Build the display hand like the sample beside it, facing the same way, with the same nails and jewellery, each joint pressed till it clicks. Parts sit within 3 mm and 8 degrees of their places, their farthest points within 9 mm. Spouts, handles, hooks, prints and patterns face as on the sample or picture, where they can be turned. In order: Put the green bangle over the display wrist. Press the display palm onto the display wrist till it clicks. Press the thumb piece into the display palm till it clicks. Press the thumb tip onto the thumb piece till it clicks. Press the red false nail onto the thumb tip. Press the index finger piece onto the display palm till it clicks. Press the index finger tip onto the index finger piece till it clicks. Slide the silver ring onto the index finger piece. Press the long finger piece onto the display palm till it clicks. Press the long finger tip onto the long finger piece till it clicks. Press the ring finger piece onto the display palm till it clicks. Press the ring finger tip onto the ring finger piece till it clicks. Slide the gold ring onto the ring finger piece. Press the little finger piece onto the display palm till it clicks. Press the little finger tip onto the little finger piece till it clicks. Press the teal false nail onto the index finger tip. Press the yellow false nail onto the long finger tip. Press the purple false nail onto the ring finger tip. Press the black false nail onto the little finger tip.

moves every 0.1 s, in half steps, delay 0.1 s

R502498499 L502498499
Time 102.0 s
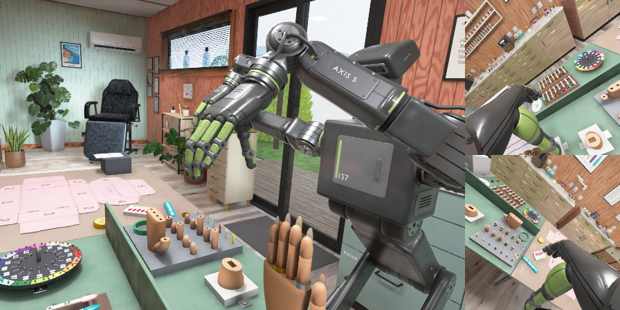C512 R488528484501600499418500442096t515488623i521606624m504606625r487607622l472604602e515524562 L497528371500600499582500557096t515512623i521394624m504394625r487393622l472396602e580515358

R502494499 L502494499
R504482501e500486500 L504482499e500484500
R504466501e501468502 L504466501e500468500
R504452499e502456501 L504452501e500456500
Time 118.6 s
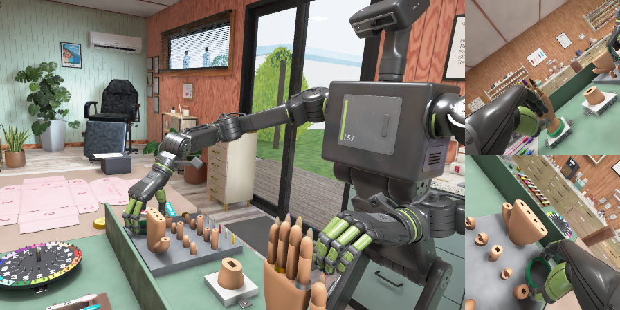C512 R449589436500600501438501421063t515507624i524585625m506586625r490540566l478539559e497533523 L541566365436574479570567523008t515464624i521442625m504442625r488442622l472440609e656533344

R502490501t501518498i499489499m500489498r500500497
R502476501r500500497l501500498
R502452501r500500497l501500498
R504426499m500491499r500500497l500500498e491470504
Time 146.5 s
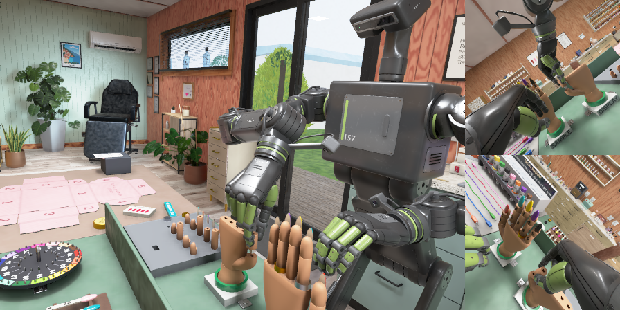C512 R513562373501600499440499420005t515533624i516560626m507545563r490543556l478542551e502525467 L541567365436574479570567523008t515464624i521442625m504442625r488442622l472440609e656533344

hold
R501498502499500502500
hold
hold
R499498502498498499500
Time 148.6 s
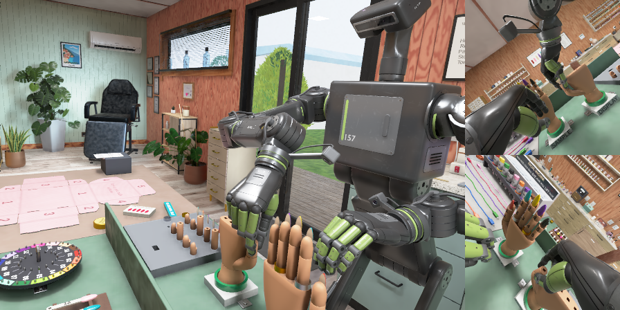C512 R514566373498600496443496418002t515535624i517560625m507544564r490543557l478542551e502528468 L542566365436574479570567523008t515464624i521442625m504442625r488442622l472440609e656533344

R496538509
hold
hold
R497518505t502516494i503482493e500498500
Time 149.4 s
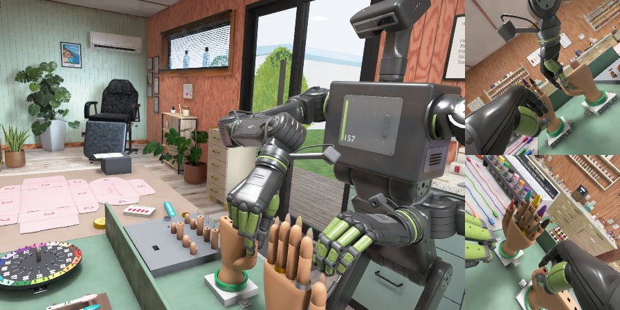C512 R514566373499600497442497418006t514532624i516562626m507545563r490543556l478542551e502527468 L541567364436574479570567523008t515464624i521442625m504442625r488442622l472440609e655533344

Rt501491500i499508499m500498507r500497503l500499504
Rt501494501i500504500m500499504r500498506l500499503
Rm500499507r500499504l501499505
R501494502t500501500i500501500m499500507r500500506l501499505
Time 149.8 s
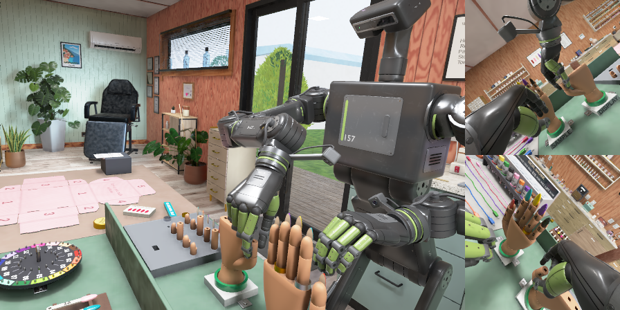C512 R514566373499600498442497418017t515524624i515570625m507544568r490540561l478540555e502527468 L541567365436574479570567523008t515464624i521442625m504442625r488442622l472440609e656533344

R501484502t500507499i500495499m499500505
R501470502t500501500i500498500m500500502r500500502
R498452506m500500501r500500501
R493440513500502500500
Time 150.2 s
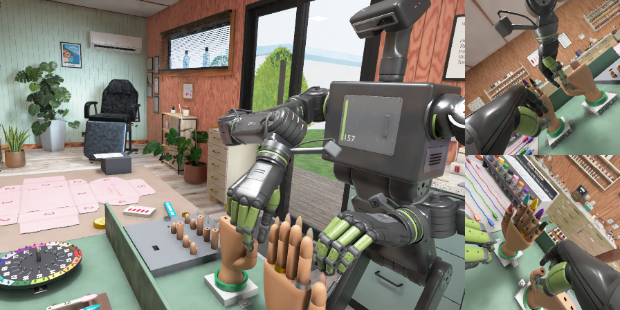C512 R514562373499600497442497418013t515528624i515568625m506543574r490540565l479539559e502526468 L541567365436574479570567523008t515464624i521442625m504442625r488442622l472440609e656533344

R481452526500506500500t500499500
R469468539500510500500
R459490553501512498500
R449502561501516498500e477500554
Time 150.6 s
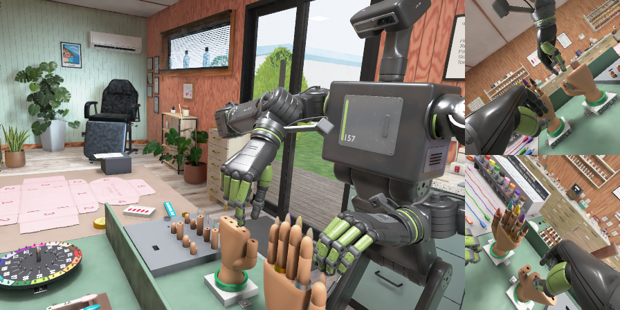C512 R509554379499600498438497422015t515526624i515568626m506543574r490540566l479539559e499522471 L542567365436574479570567523008t515464624i521442625m504442625r488442622l472440609e656533344

R443512568500518500500e478502560
R441512573502518501500e481506565
R441514573502518499500e485510566
R439510573502518499500e486506567
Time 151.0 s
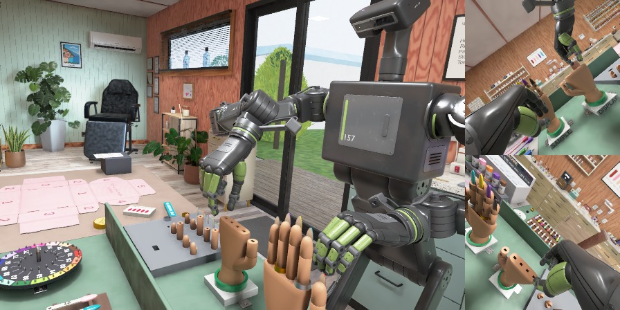C512 R497556393499600498429498430015t515526624i515568626m506543574r490540566l479539559e495522484 L541567365436574479570567523008t515464624i521442625m504442625r488442622l472440609e656533344

R439514573501518498500e488504567
R442520571501518498500
R447536567502516501500
R451552559502514501500
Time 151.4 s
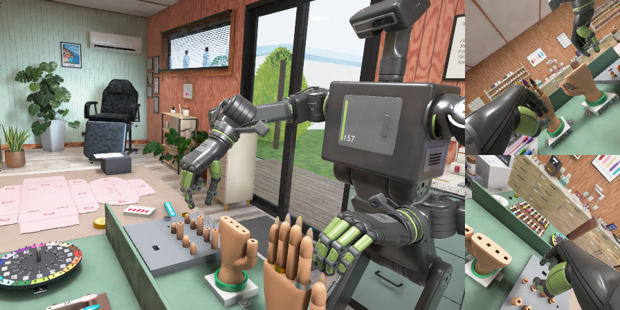C512 R484561408500600499420499440015t515526624i515568626m506543574r490540566l479539559e492524499 L541567365436574479570567523008t515464624i521442625m504442625r488442622l472440609e656533344

R463576544500510500500
R476588529500508500500
R490582514e509528513
R498564506e507520504
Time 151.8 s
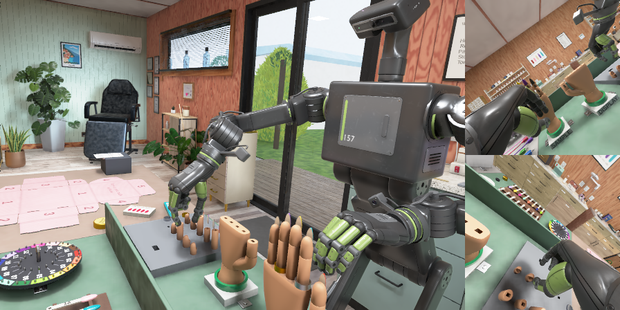C512 R476577416500600500416500446015t515526624i515568626m506543574r490540566l479539559e494531508 L541567365436574479570567523008t515464624i521442625m504442625r488442622l472440609e656533344

R501542502500500500500
R501526502
R501512502
hold
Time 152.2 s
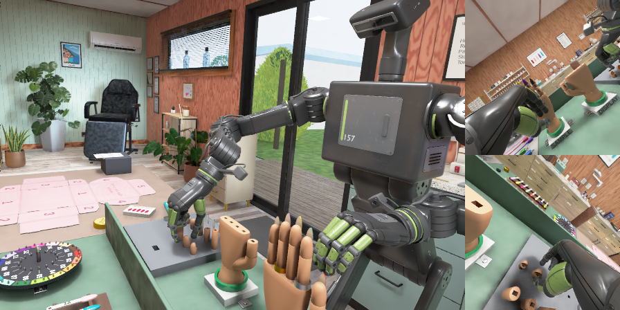C512 R476586417500600500416500446015t515526624i515568626m506543574r490540566l479539559e495534509 L541567365436574479570567523008t515464624i521442625m504442625r488442622l472440609e656533344

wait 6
R500498500
hold
hold
hold
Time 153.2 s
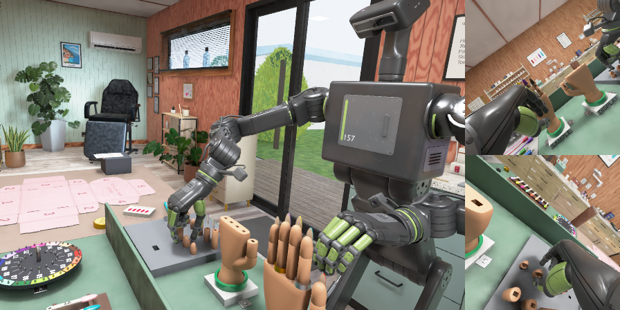C512 R476586417500600500416500446015t515526624i515568626m506543574r490540566l479539559e495534508 L541567365436574479570567523008t515464624i521442625m504442625r488442622l472440609e656533344

Rt500505500i500495500
R502498501
Rt500505500i500494500
Rt500504500i500494500
Rt500504500i500494500
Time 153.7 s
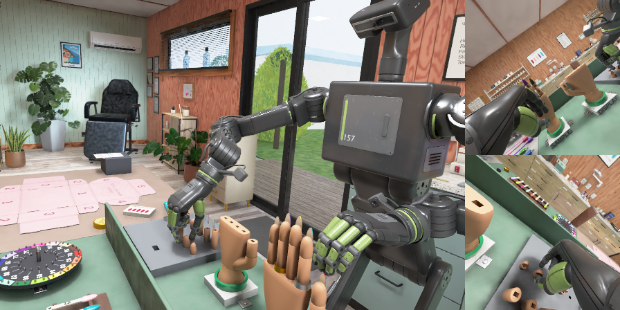C512 R476586416500600500416500446007t515531624i516562626m506543574r490540566l479539559e495534508 L541567365436574479570567523008t515464624i521442625m504442625r488442622l472440609e656533344

Rt500504500i501494500
Rt500504500i501494500
Rt500505500i500499500
Rt500503499i500495498
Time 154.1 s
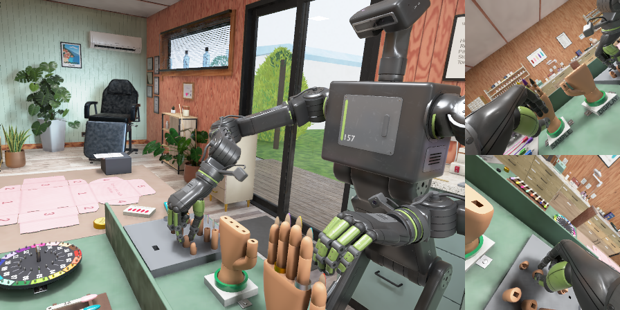C512 R476586416500600500416500446001t515534625i516557626m506543574r490540566l479539559e495534508 L541567365436574479570567523008t515464624i521442625m504442625r488442622l472440609e656533344

R501500502t501507497i502491496m500500498r500501498l500500499
Rt501511496i502486495m500500497r500500497l501500497
Ri502488496m500500497r500500497
R501492502i502489496m500500497r500500497l501501497
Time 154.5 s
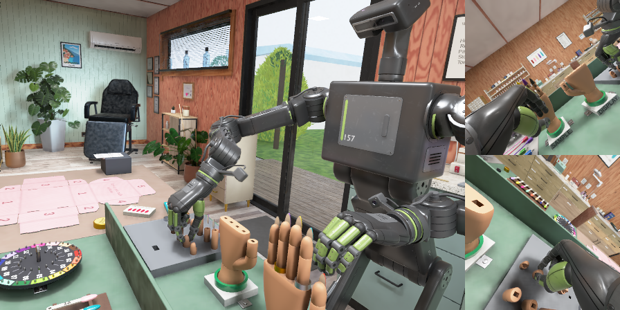C512 R476586416500600500416500446000t515535624i516556625m506544572r490540563l479539557e495534508 L541567365436574479570567523008t515464624i521442625m504442625r488442622l472440609e656533344

R501478502m500500497r500500497
R502456501m500500497r500500497l500500498
R504432499m500500497r500501497l500500498
R510414492
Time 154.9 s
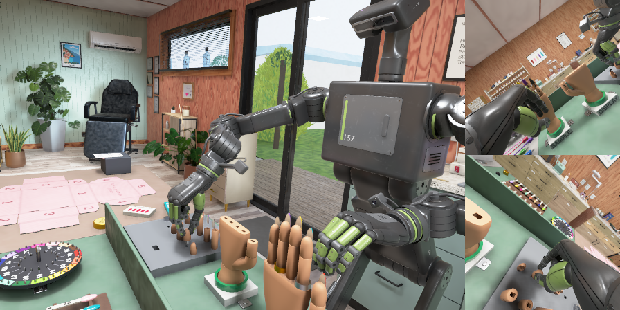C512 R477580416500600500416500446000t515535624i517555625m506544569r490540560l479540554e495533508 L541567365436574479570567523008t515464624i521442625m504442625r488442622l472440609e656533344

R520402480t502512496m500500497r500501497l500501498
R530402465e489458454
R542412451499500502500m500500497r500501498l500501498e493462440
R553430442e500466423
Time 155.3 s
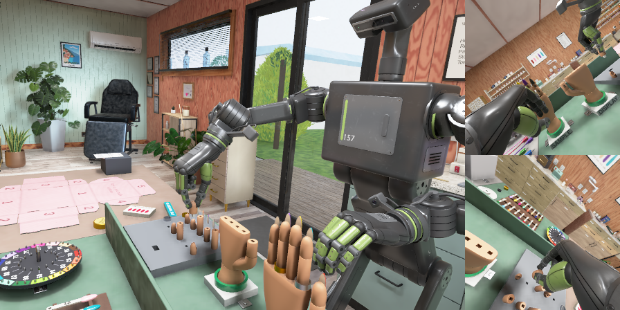C512 R481560411500600500416500446000t515535624i517556625m506544565r490541557l478541552e492525502 L541566365436574479570567523008t515464624i521442625m504442625r488442622l472440609e656533344

R560444431498500501500
R563458426m500501498r499502499
R568470423
R569476421499502502500
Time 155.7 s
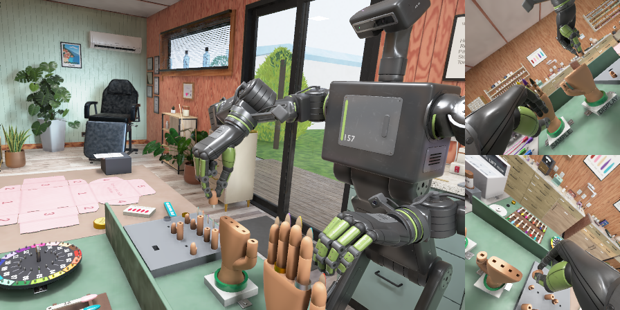C512 R494550395499600499416498446000t515535624i517556625m506545563r490543556l478542551e494520485 L541567365436574479570567523008t515464624i521442625m504442625r488442622l472440609e656533344

R568478423497502503500e537482408
R560482431e535478424
R550488443e533484438
R538508458
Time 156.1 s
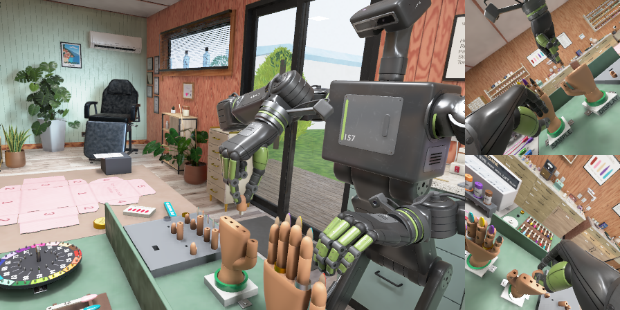C512 R509546378497600498415497447000t515535624i517556625m506545562r490543556l478542551e503515463 L542567364436574479570567524008t515464624i521442625m504442625r488442622l472440609e656533344

R526528472498500501500
R514540487
R505530497
R501516502
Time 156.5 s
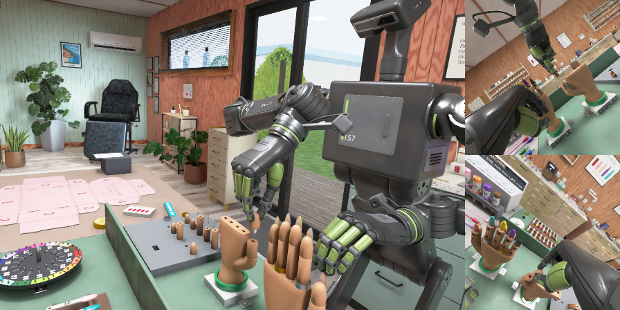C512 R512552373496600497415496447000t515535624i517556625m506545562r490543556l478542551e506518459 L541567365436574479570567523008t515464624i521442625m504442625r488442622l472440609e655533344

hold
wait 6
R499498504
hold
R501498504
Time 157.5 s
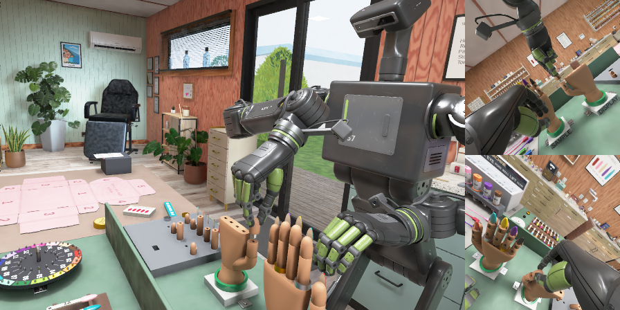C512 R512553373496600497415495447000t515535624i517556625m506545562r490543556l478542551e506519459 L541567365436574479570567523008t515464624i521442625m504442625r488442622l472440609e656533344

hold
hold
R499500502502500501500
R499502502
R500502500502500499500
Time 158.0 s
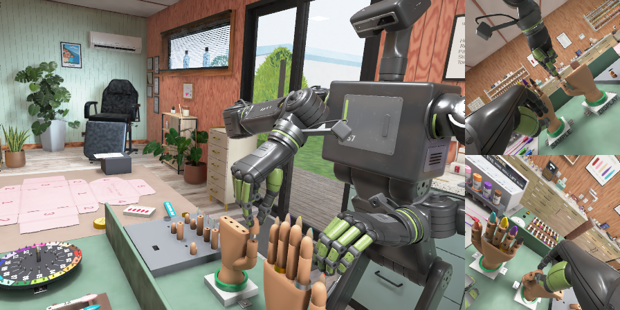C512 R512554374496600498415496447000t515535624i517556625m506545562r490543556l478542551e506519459 L541567365436574479570567523008t515464624i521442625m504442625r488442622l472440609e656533344

R499502502
R499500502502500501500t503512496i501490496
hold
hold
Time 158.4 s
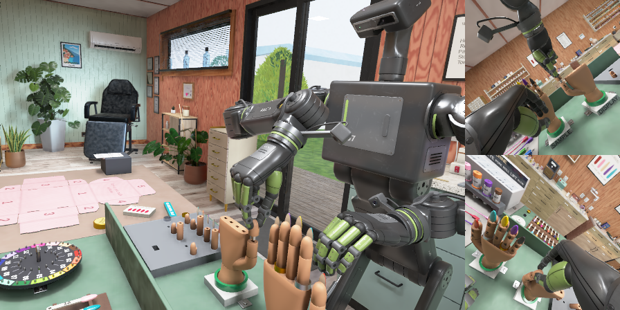C512 R512554373497600499415497447000t516535624i517556625m506545562r490543556l478542551e506519459 L541567365436574479570567523008t515464624i521442625m504442625r488442622l472440609e656533344

hold
hold
R501500502498500499500
R499502502
R499506502
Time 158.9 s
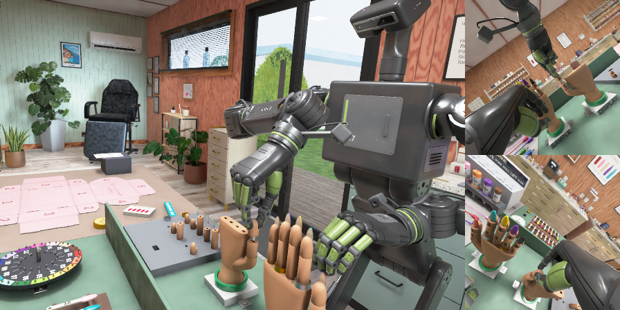C512 R512555373497600499415497447000t516535624i516556625m506545562r490543556l478542551e506520459 L541567365436574479570567523008t515464624i521442625m504442625r488442622l472440609e655533344

R499508502
hold
hold
hold
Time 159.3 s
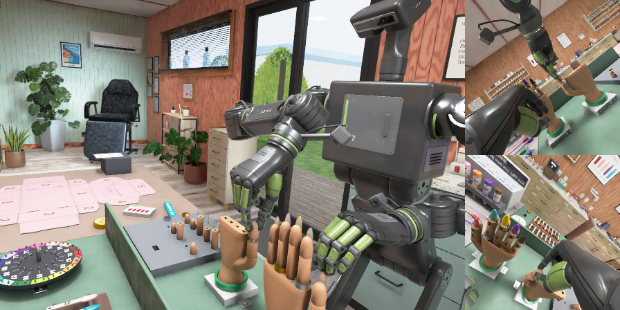C512 R512555373497600499415496447000t516535624i516556625m506545562r490543556l478542551e506520459 L542567365436574479570567523008t515464624i521442625m504442625r488442622l472440609e655533344

R501512504t501520493i503482493m500500501r500499501l500500501
R502520507t503530486i506472486m500500502
R501530511t504532484i507470484m500500501
R499538510i506470484r500501500l501500499
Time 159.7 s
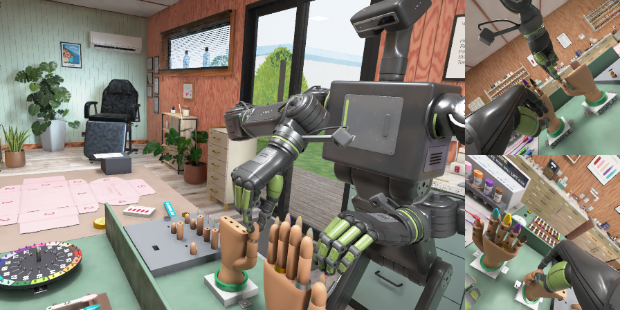C512 R513556373496600498415496447000t515536624i516555625m506545564r490542557l478542552e506521459 L542566365436574479570567523008t515464624i521442625m504442625r488442622l472440609e655533344

R497542510502502499500t504531485i506469483m500500499r500501499
R497548512
R497548512
R497542512505500497500
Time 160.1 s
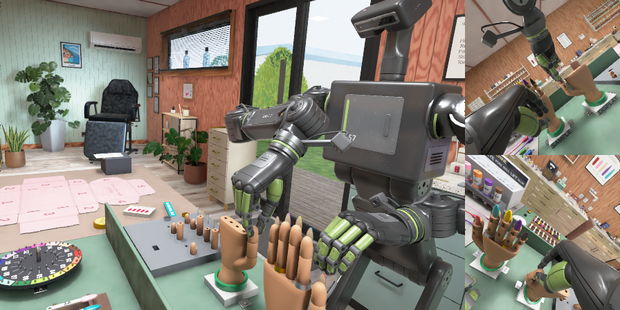C512 R513558373496600496415495448000t515537623i517556625m506545563r490543556l478542551e506522460 L542566365436574479570567523008t515464624i521442625m504442625r488442622l472440609e655533344

R497542510
hold
hold
R498520506t502516494i502482493
R499502502t500499500i500499500
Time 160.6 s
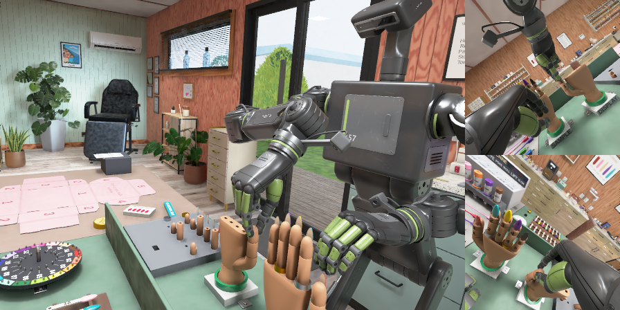C512 R513558373497600496415495447000t515537623i517556625m506545563r490543556l478542551e506523460 L542566365436574479570567523008t515464624i521442625m504442625r488442622l472440609e655533344

R501498502t500498500i501502500
Rt500496500i500504500
Rt500492500i499510499m500500502r500499502l500499501
Rt501490501i499510500m500497504r500500504l500498505
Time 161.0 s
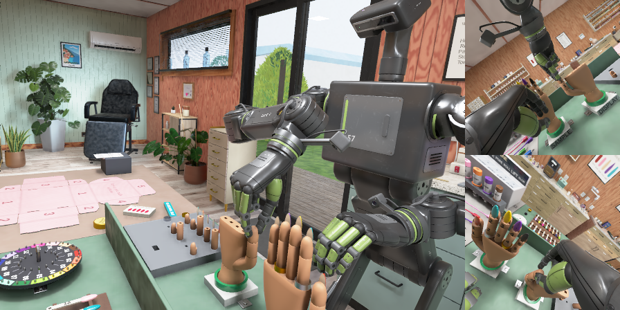C512 R512558373497600499415497447002t514535623i517559626m506545563r490543556l478542551e507522459 L541567364436574479570567523008t515464624i521442625m504442625r488442622l472440609e655533344

Ri499506500m500500505r500499504l501498505
R499498502t500498501i499501500m500500504r500497504l501498504
Rm500500506r500498504l501500504
Rr500499505
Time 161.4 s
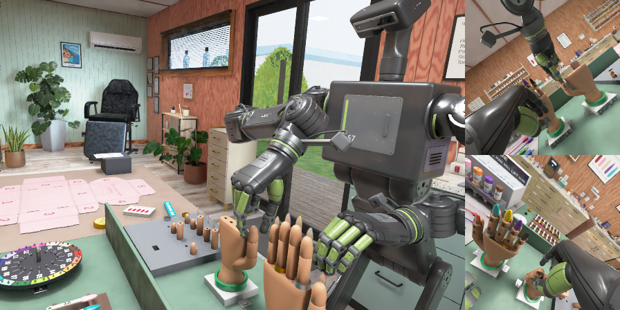C512 R513558373497600499415497447015t515526624i515568625m506544568r490540561l479539556e507522459 L541567365436574479570567523008t515464624i521442625m504442625r488442622l472440609e655533344

R501490502m500500505l500500503e499488498
R501478502m500500502
R498466506500496500500m500501502r500500501
R499460510500490500500
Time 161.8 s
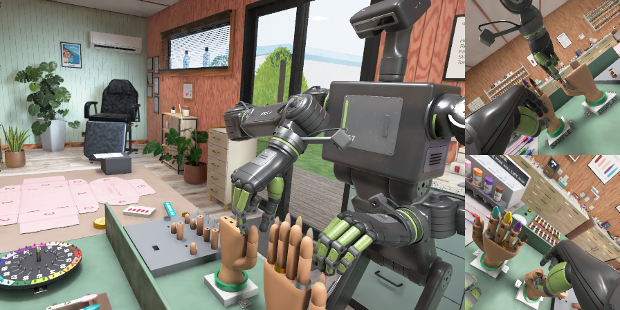C512 R513556373497600499415497447014t515527625i515567625m506543573r490540565l479539560e506520459 L541567365436574479570567523008t515464624i521442625m504442625r488442622l472440609e656533344

R497470518500482500500
R495488526500470500500
R493506535500456500500
R490514545500444500500
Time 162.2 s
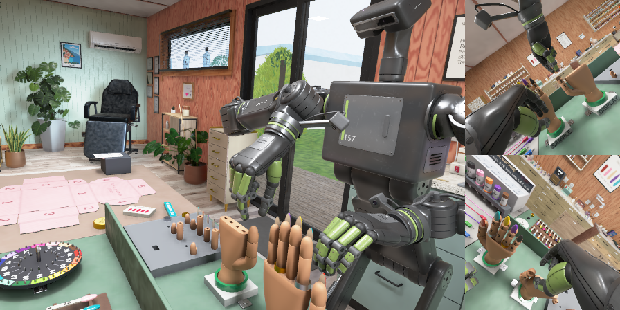C512 R512551376498600499423497436014t515527625i515567625m507544574r490540566l479539560e503518464 L542567365436574479570567523008t515464624i521442625m504442625r488442622l472440609e656533344

R489514551500436500500
R489516551500432500500e469508587
R489516549500432500500e477508581
R489516549500434500500
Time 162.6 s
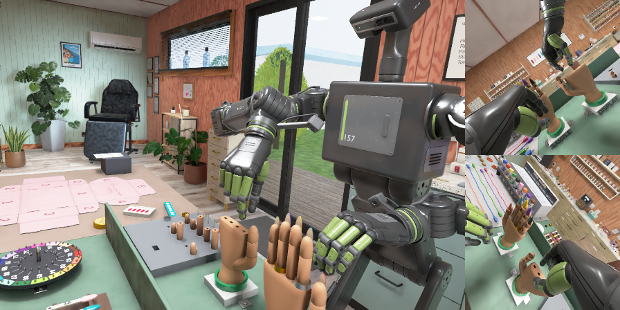C512 R510554385498600498459497409014t515527625i515567625m507544574r490540566l479539560e495521481 L541567365436574479570567523008t515464624i521442625m504442625r488442622l472440609e656533344

R489516551502432501500
R487516550502432501500
R487516550502432501500
R487518550499432502500
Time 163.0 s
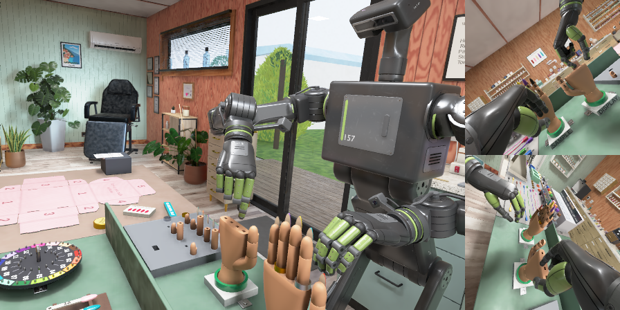C512 R507558396500600498508498400014t515527625i515567625m507544574r490540566l479539560e493524495 L541567365436574479570567523008t515464624i521442625m504442625r488442622l472440609e656533344

R489516551499432502500
R489518551502432501500
R489516549502432501500
R489518549502432501500
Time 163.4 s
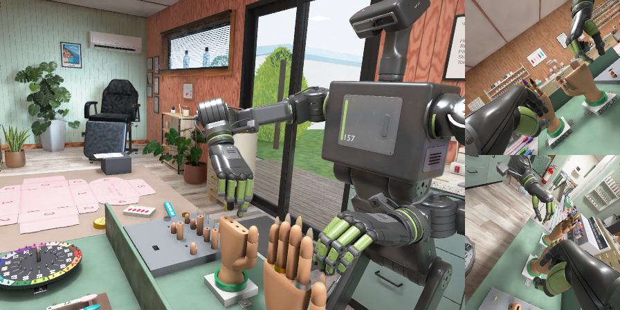C512 R504562406501600498555498416014t515527625i515567625m507544574r490540566l479539560e493526500 L541567365436574479570567523008t515464624i521442625m504442625r488442622l472440609e656533344

R489516549501432502500
R489516549501432502500
R491518549501432502500
R491518549501432502500
